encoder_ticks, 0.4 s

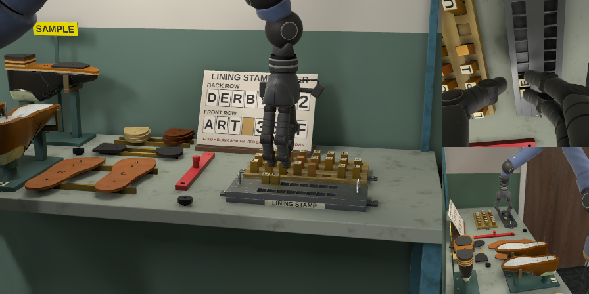R joints 4 132 -41 112 -43 27 -55, 417 -799 883, 0 0 -100, -95 31 0, 23, tips 0 -23 177, 15 22 178, -15 22 178. Torso joints 532. Base. Camera -1084 -784 1294, 96 7 -25, 7 -100 -1
2091,3549,1587,3323,1561,2351,1419,23,0,-23,177,15,22,178,-15,22,178,532,0,0,2048

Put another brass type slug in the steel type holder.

2094,3483,1649,3250,1459,2354,1884,23,0,-23,177,15,22,178,-15,22,178,532,0,0,2048
